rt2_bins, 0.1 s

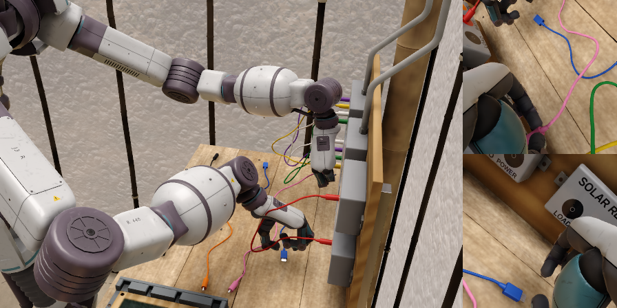R 698 -157 44, 6 -10 -99, 99 -11 7, 15, tips 24 34 133, 26 83 135, 9 55 93. L 833 84 114, 32 38 -87, 12 89 44, 0, tips 24 -44 133, 27 -70 136, 9 -56 78. Base. Camera 571 -1038 872, -1 85 -52, 100 2 0

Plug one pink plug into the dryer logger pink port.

0 128 128 128 128 128 128 223 128 128 128 128 128 128 128 128 128 130 127 128 128 129 128 254 128 128 128 128 128 128 128 128 128 128 128 128
